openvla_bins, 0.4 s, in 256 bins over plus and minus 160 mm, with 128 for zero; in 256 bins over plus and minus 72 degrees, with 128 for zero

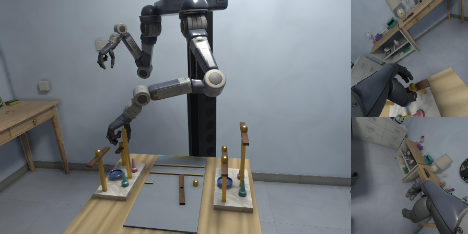R -408 -306 1517, 5 94 35, -84 23 -49, 30, tips 15 24 125, 24 70 126, 7 69 125, -10 40 66, -21 39 59. L -238 106 1103, 5 94 34, 100 -3 -6, 33, tips 15 -23 124, 24 -71 126, 6 -71 126, -10 -40 65, -21 -39 59. Base. Camera 605, -5 -94 -34

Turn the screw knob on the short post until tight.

128 128 128 128 128 128 81 128 128 128 128 128 128 128 128 128 128 128 128 128 128 128 127 116 124 128 128 128 91 128 128 128 128 128 128 128 128 128 128 128 128 128 128 128 128 128 128
